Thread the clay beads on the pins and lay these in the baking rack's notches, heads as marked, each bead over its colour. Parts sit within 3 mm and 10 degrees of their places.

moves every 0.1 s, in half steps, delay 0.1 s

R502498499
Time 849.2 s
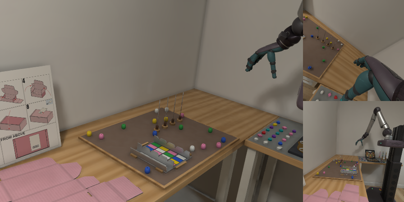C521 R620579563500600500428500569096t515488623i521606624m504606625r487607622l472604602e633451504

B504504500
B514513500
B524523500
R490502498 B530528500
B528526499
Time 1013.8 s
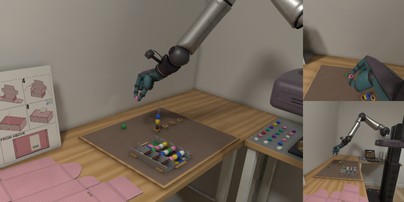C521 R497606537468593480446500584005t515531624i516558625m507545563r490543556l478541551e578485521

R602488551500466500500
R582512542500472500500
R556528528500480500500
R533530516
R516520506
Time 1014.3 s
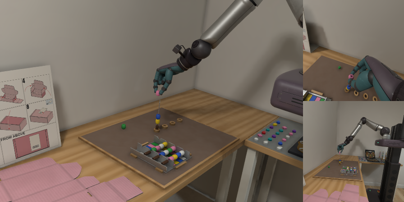C521 R515604546474593474429500571005t515531624i516558625m507545563r490543556l478541551e604487536

hold
hold
R502500499
hold
hold
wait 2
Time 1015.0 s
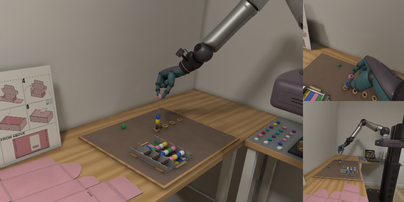C521 R517607547474593473428500569005t515531624i516558625m507545563r490543556l478541551e606490539

hold
R501500497
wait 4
R501500502
R501504502
R501510502
R502514499
R502520499
R501532497
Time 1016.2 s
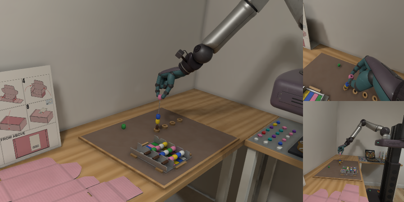C521 R517608547474593473428500569005t515531624i516558625m507545563r490543556l478541551e606492539

R502546499
R504564498
R504576498
R503572497
R503558497
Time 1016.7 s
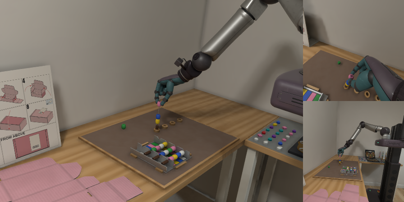C521 R517617547474593473428500569005t516531624i516558625m507545563r490543556l478541551e605500543

R503538497
hold
R502508499
hold
hold
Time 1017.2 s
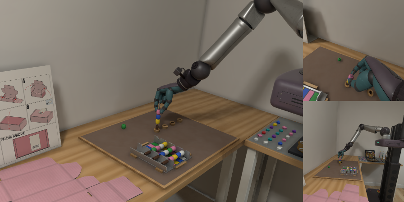C521 R517624547474593473428500569005t516531624i516558625m507545563r490543556l478541551e605507545

hold
R501500497t501508498i501493498
R501498497t500501500i500499500
Rt500498500i500502500
R502496499t500496500i500504500
R504486498500502500500t500490500i499512500m500500502r500499502l500499502
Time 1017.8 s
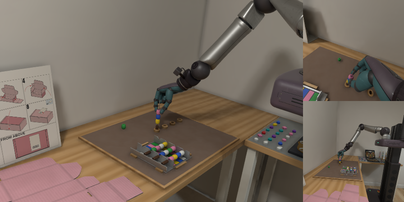C521 R517624547474593473428500569008t515529624i516560625m507545563r490543556l478541551e605507545

R504472500500506500500t500488500i499515500m500499505r500497503l500499504
R498452496501512502500t500493500i500511500m500499504r500498506l500499503
R486438493501520502500t500498500i500504500m499499507r500499504l501499505e474436470
R461448487500524500500m499500506
R435472481500526500500m499500506r500500502l501499504
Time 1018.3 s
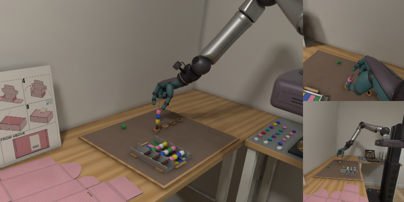C521 R516617547472593475433499574024t515520624i515574625m506543570r490540562l478540556e603500542

R409510482500524500500m500500502r500500502l500500502
R392542484500524500500m500500502r500500502
R389570491500522500500r500500502l500500501
R392588498500522500500r500500502
R403594504500520500500r500500502
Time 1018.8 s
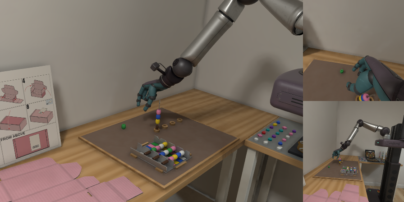C521 R497622545469593480446500584023t515520624i515573626m506543574r490540564l478539559e582501532

R416592509502518499500
R439574510503514501500
R459552507503510501500
R478528505
hold
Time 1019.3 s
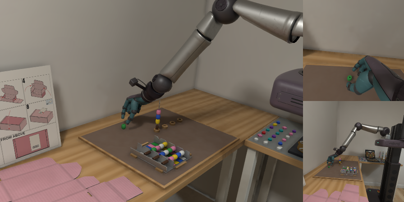C521 R483638546467593483455500589023t515520624i515573626m506543574r490540566l479539560e564517522

hold
hold
R503500501
hold
R503502501t500505500i500495500
R503512501
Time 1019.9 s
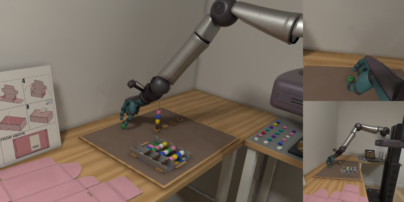C521 R482639546467593484456500590023t515520624i515573626m506543574r490540566l479539560e563520520

R503526503t500505500i500494500
R504530500t500504500i500494500
R504528500t500504500i500494500
R503516501t499504500i500494500
Rt499504500i500494500
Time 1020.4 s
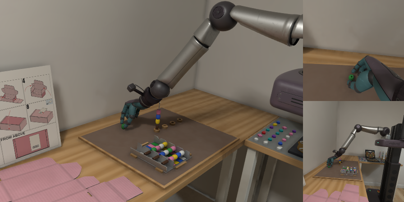C521 R482643547467593484455499590013t516527624i515565626m506543574r490540566l479539560e563524521

Rt499504500i500494500
Rt500504500i501494500
Rt501503499i501495498
Rt501509497i502490496m500500497r500500498l500500498
Rt501515495i502485494r500500497l501500497
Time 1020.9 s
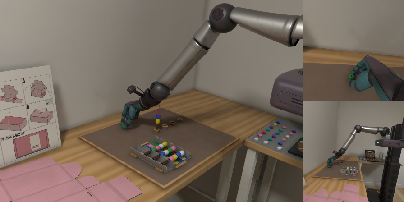C521 R482645547467593484456499590007t515530625i516560626m506543574r490540566l479539560e563525521

R502496499t502517495m500500497
R504490500i502486495m500500497r500500497l501501497
R506474499t501511497i501491497m500500497r500500497
R513452501t501506498i501494498m500500497l500500498
R529424500498496501500m500500497r500500497l500500498e529428522
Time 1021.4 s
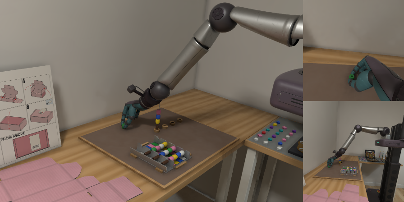C521 R482644547467593484456499590005t515531624i516558625m506544570r490540562l479540555e563524521

R544398500498494501500m500500497l500500498e545402528
R559380500500492500500m500500497r500501498l500501498e562384531
R570372500500490500500t501508498m500500497
R579370500500490500500t501510498i501492498r500501498l500501499
R585374499500488500500t501512497i501490497m500501498l500501499
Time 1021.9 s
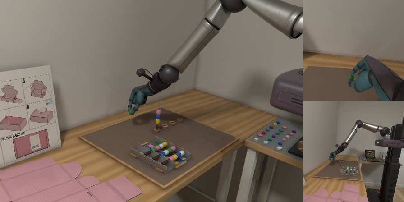C521 R490625547467593483453499588006t515530624i516559625m506544566r490541558l479541553e572505526

R594386500500486500500t502513497i502488496m500501498r499501498
R603406500499484498500t501513496i502486495l500501499
R603442500497484499500t502515495i503485494r499501499
R594478500498486501500r500502499
R570508500500490500500
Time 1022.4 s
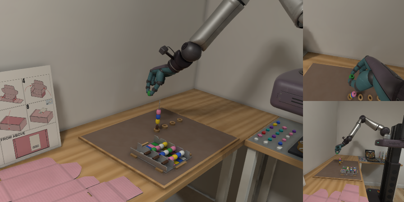C521 R508604547469593480445499584005t515532624i516559625m506545563r490542556l478542551e591485530

R546524499500492500500t501512497i501488496
R522522499500496500500t501507498i500492497
Rt501506499i500494498
Rm500500501r500499501l501499500
R504500498
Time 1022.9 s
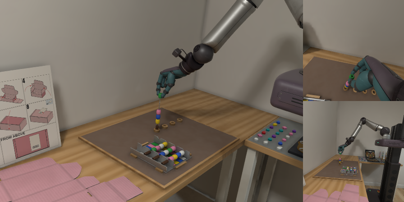C521 R517607547470593478441500581006t515531624i516559625m506545563r490543556l478542551e601487536

Rl500499501
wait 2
R500500500
R500502500
R499506498
R501510497
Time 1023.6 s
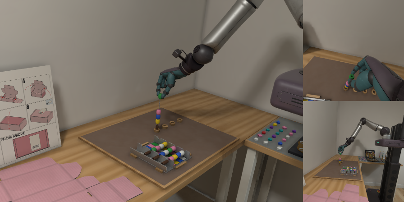C521 R517607547470593478441500581006t515531624i516559625m506545564r490542557l478541552e601488536

R502514499
R502520499
R502536499
R502550499
R502556499t500508498i501493498l501500500
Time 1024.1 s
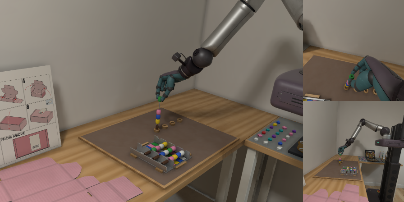C521 R517611547470593478441500581006t516531624i516559625m506545564r490542557l478541552e601491537

R502554499t500510497i501492497
R504538498t500511497i502490497m500500499r500501499l501501499
R504522498t500512496i502488496
Rt500513496i502487496
Rt500515495i502485495
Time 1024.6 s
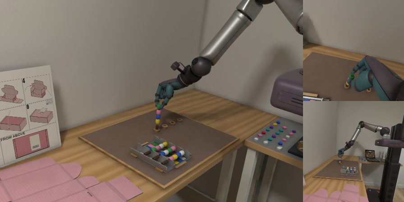C521 R517619547470593478441500581005t516532624i516559625m506545563r490543556l479542551e600499541

hold
hold
R502500499t501507498i501492498
R502498499t501500500i500500499
Rt501497500i500502500
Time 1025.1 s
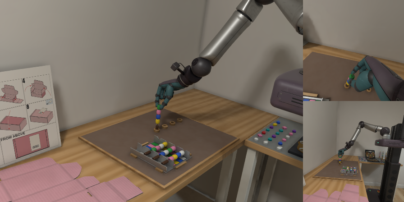C521 R517619547470593478441500581005t515532624i516559626m506545563r490543556l479542551e600499541

Rt500496500i499504500
Rt500490500i500512500m500500502r500499502l500499501
R502496499t500490500m500497504r500500504l500500503
R501492497504498494500t500495500i500508500m500500505r500499505l500499504
R500488496510498487500i500502500m500500506r500499503l501497504
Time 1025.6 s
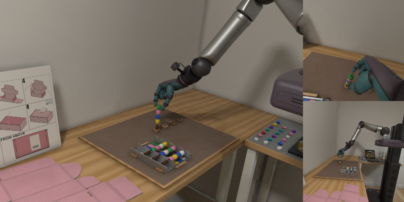C521 R517619547470593478441500581021t515521624i515571625m506543566r490543559l478542553e600499541

R497482493516496477500m500500506r500497504l501498505
R495478494524496470500m500500506r500498503
R492478492528494464500m500499503r500499504l500500503e369428372
R492480492531494462500m500500502
R492482492533494461500
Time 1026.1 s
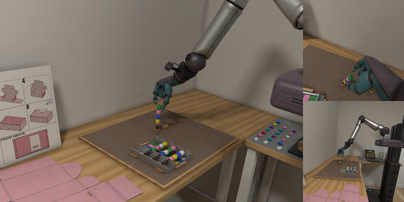C521 R517617546487599489438501579021t515522624i515572625m506543573r490540565l479539559e584488528

R492486492533494461500
R492490492533494461500r500500501
R492492492533494461500
R495494494530494465500e389562280
R489490494527492473500e420566315
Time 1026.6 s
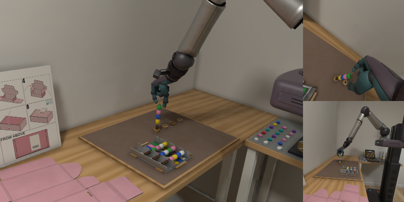C521 R517616546514598510436501577021t515522624i515572625m506543574r490540566l479539559e558485493

R485490496523492479500e457546388
R491494495525494478500
R498502495527496473500
R500506491529496467500
R498508490532494464500
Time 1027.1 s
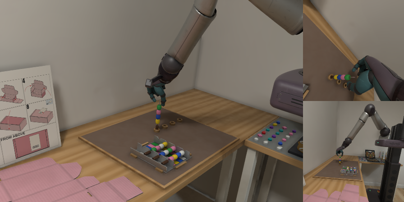C521 R516615546530591528433499574021t515522624i515572625m506543574r490540566l479539559e548493471

R497512488534494463500
R498520490534494463500
R499532492535494465500
R499546494535494465500
R500550496531494471500
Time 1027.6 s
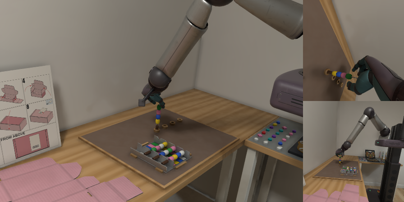C521 R515618545549572549429500571021t515522624i515572625m506543574r490540566l479539559e545501470

R500546496524496476500
R501534497517496484500
R502520499509498491500
hold
hold
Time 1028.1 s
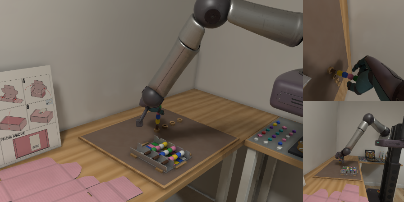C521 R515625545557557559428500569021t515522624i515572625m506543574r490540566l479539559e542516467

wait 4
R503498501
hold
hold
R506500504t500504500i500495500
R508502508
Rt500504500i500495500
Rt500503500i500495500
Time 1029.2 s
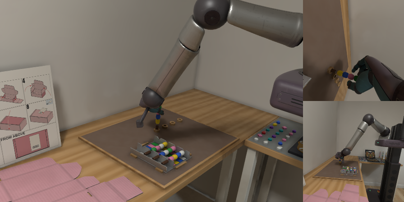C521 R515625545557557559428500569016t515525624i516568626m506543574r490540566l479539559e542517467

Rt500503500i500495500
R504498500t500503500i500495500
Rt499503500i500494500
Rt499503500i500494500
Rt500504500i501494500
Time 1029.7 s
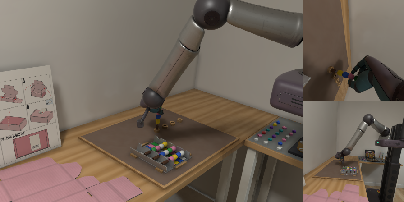C521 R516625546557557559428500569008t515529624i516561626m506543574r490540566l479539559e542517468

Rt501502500i501496499
Rt501508498i501492497m500500498r500500498l500500499
Rt501513496i502487495m500500497r500500497l500500497
R503496501t501515496i502487495m500500497l501500497
R504482498499500503500t501516496i502486495m500500497r500500497e501486493
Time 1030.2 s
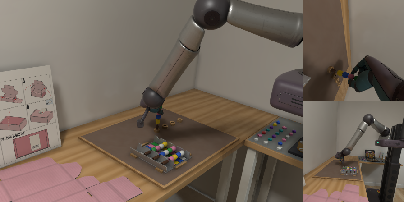C521 R516625546557557559428500569006t515530624i516558626m507543572r490540564l479539558e542517468

R503464497495500504500t501515496m500500497r500500497l501501498e505464491
R501446488488500512500m500500497l500500498
R501438482478498521500m500500497r500500497l500500498
R502438475471498528500m500500497r500500497l500500498
R504446470466498533500
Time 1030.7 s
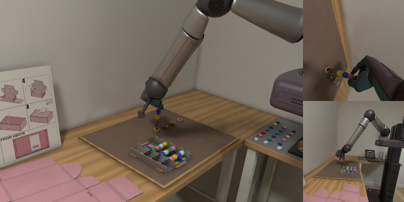C521 R515618544552565555427500569006t515530624i516558626m507544568r491540560l479540554e543508466

R505458467463500534500m500500497r500501498l500501498
R504468465463500534500e529428496
R504478465463498534500
R503486463463498534500m500501498r499501499l500501499e518460477
R507494466463500534500e518464507
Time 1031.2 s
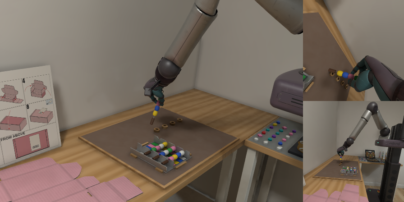C521 R515612537534587537426499568006t515530624i516558626m507544564r491541558l479541552e549491465

R508500468464500532500e530454561
R511506471465500529500r500501499e543448617
R508510470465500529500e557452658
R502512466464498533500e570468677
R499514463463498536500e578490684
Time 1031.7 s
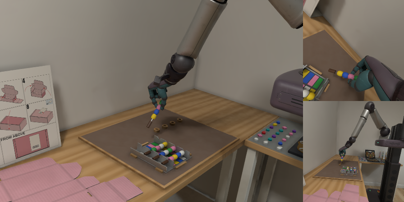C521 R515614530515598515426501568006t515530624i516558626m507545563r490542556l478541551e555482478

R498518461462498537500
R497520464460498538500
R497526464460498538500
R500530465460498538500
R500536465462498537500
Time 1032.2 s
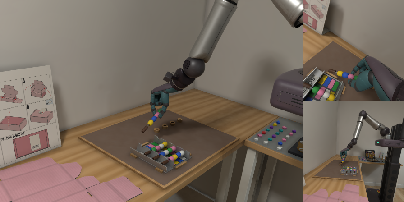C521 R514619521491599489425501567006t515530624i516558626m507545563r490542556l478541551e571484512

R502544466462498537500
R501552469462498537500
R503566472463500534500
R503572477466500531500
R503568481475500522500
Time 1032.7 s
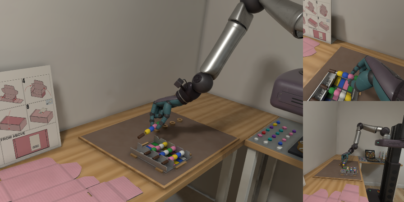C521 R513628514470589465424500566006t515530624i516558626m507545563r490542556l478541551e591508540

R503554488485500515500
R501534493
R503518497
hold
hold
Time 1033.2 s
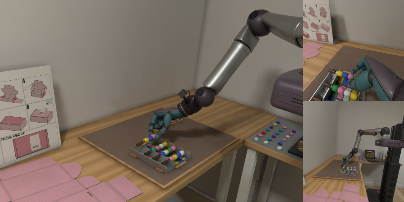C521 R513636512462582457424500565006t515530624i516558626m507545563r490542556l478541551e603528547

hold
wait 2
Rt503515495r500501499
R503500497
hold
hold
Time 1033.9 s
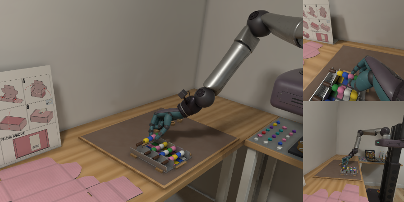C521 R513637512462582457424500566006t516531624i516558626m507545563r490543556l478541551e603529547

hold
R500506500495498504500
R501514502492496506500
R502524504
R503528503
R502526499499498503500
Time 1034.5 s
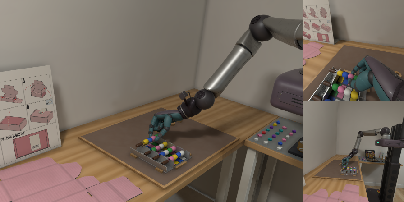C521 R513639512461580454424500564006t516531624i516558626m507545563r490543556l478541551e607534548

R500520500
R500512500
hold
R502502499
Rt501514496
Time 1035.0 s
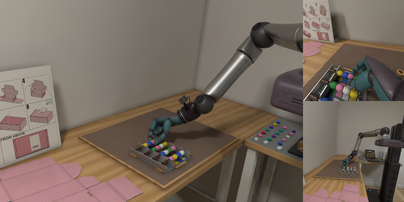C521 R513643512461579453423500564006t516531624i516558626m507545563r490543556l478541551e609539547

hold
hold
R502498499t500507498i501493498
R502496499t501500500i500500501
Rt500498500i500502500
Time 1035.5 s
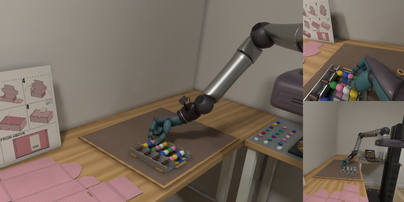C521 R513643512461579453423500564007t516530624i516559626m507545563r490543556l478541551e609539547

R502496499t500496500i500504499
R502492499t499495500i499508499m500500502r500499502l500499502
R502484499t499495500m500497504r500497503l500499504
R502472499503502497500t499500500i499504500m500499507r500498506l500499503
R501462497506504495500m500500504r500499504l501499505
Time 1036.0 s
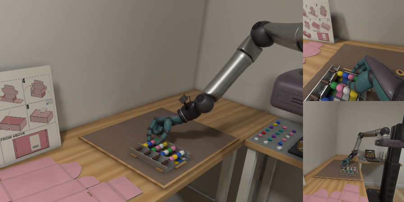C521 R513641512461579453423500564016t515524624i515567626m507543566r490541558l478540554e609538548

R501462497506504495500i500499500m500500503
R501468497m499500502r500500502l501499504
R502480499r500500502l500500502
Rm500500502r500500502
Rm500500502r500500502l500500501
